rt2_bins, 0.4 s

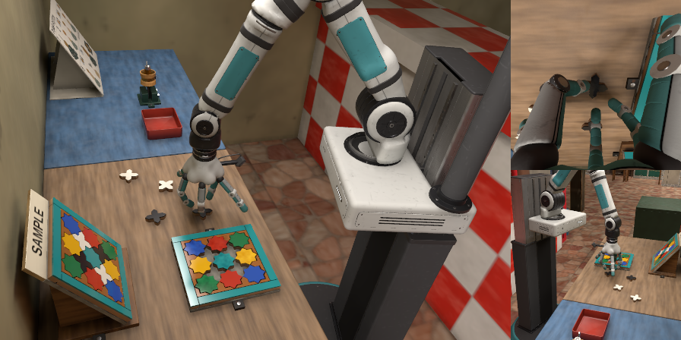R 477 -17 53, 0 0 -100, 61 79 0, 43, tips 0 -29 147, 112 -36 129, 17 24 147, -17 24 147, -113 -36 129. Base. Camera 463 877 814, -11 -80 -58, -99 6 10

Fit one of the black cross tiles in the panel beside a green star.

0 129 129 108 128 128 130 205 128 133 128 128 128 128 125 123 129 131 123 128 128 128 128 128 128 128
